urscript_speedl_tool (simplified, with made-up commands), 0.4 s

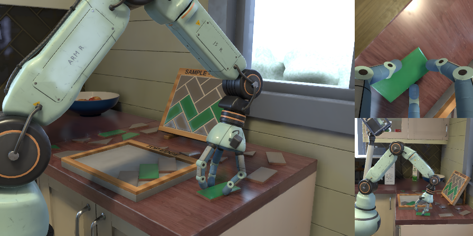R 92 334 753, -26 94 -22, -87 -13 48, 47, tips 0 -31 147, 27 15 146, -28 16 146. Base. Camera 359, 0 22 98, 100 -1 0

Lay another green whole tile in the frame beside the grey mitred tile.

speedl(in_tool([0.002, 0.003, -0.007, 0.00, 0.00, 0.00]), a=5)
rq_move(212)
set_thumb([0.000, 0.018, -0.007])
set_index([-0.022, -0.012, -0.008])
set_middle([0.023, -0.012, -0.007])
set_base([0.000, 0.000, 0.000])
